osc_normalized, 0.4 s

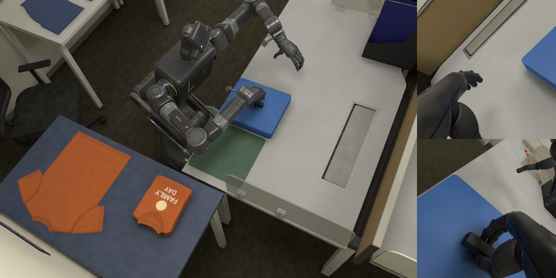R 415 107 75, 3 1 -100, -21 98 1, 20, tips 16 31 124, 24 66 125, 7 66 126, -10 43 56, -22 42 51. L 429 371 128, 0 0 -100, -100 -1 0, 96, tips 15 25 115, 21 -118 116, 4 -119 117, -12 -119 114, -28 -116 93. Base. Camera 1050 -763 1561, -40 33 -86, 76 63 -11

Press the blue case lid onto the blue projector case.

[0.000, 0.000, 0.000, 0.000, 0.000, 0.000, 0.30, 0.000, -0.064, 0.002, 0.003, 0.052, 0.000, 0.002, 0.052, 0.002, 0.001, -0.001, 0.019, -0.003, -0.006, 0.019, 0.000, 0.000, 0.000, 0.000, 0.000, 0.000, -1.00, 0.000, 0.000, 0.000, 0.000, 0.000, 0.000, 0.000, 0.000, 0.000, 0.000, 0.000, 0.000, 0.000, 0.000, 0.000, 0.000, 0.000, 0.000]
